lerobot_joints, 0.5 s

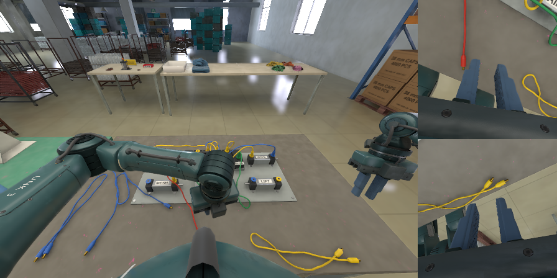R joints 88 86 -92 98 -80 103 31, 322 -469 199, -33 11 -94, -30 -95 0, 24. L joints 77 11 -89 119 73 -98 -60, 303 -18 166, 11 2 -99, 23 -97 0, 21. Torso joints 426. Base. Head -2 39. Camera 115 -3 585, 78 -2 -63, -3 -100 0
{"right_j1.pos": 87.8, "right_j2.pos": 85.5, "right_j3.pos": -92.4, "right_j4.pos": 98.0, "right_j5.pos": -80.5, "right_j6.pos": 102.8, "right_j7.pos": 30.9, "right_grip.pos": 22, "left_j1.pos": 76.9, "left_j2.pos": 11.1, "left_j3.pos": -88.9, "left_j4.pos": 118.8, "left_j5.pos": 72.5, "left_j6.pos": -98.0, "left_j7.pos": -60.0, "left_grip.pos": 19, "t1.pos": 425.8, "forward.pos": 0.0, "left.pos": 0.0, "turn_left.pos": 0.0, "pan.pos": -1.7, "tilt.pos": 39.1}

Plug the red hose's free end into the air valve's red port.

{"right_j1.pos": 87.8, "right_j2.pos": 85.5, "right_j3.pos": -92.4, "right_j4.pos": 98.0, "right_j5.pos": -80.5, "right_j6.pos": 102.8, "right_j7.pos": 30.9, "right_grip.pos": 22, "left_j1.pos": 63.4, "left_j2.pos": 22.1, "left_j3.pos": -90.8, "left_j4.pos": 121.3, "left_j5.pos": 74.1, "left_j6.pos": -87.3, "left_j7.pos": -61.0, "left_grip.pos": 19, "t1.pos": 425.8, "forward.pos": 0.0, "left.pos": 0.0, "turn_left.pos": 0.0, "pan.pos": -1.6, "tilt.pos": 39.1}
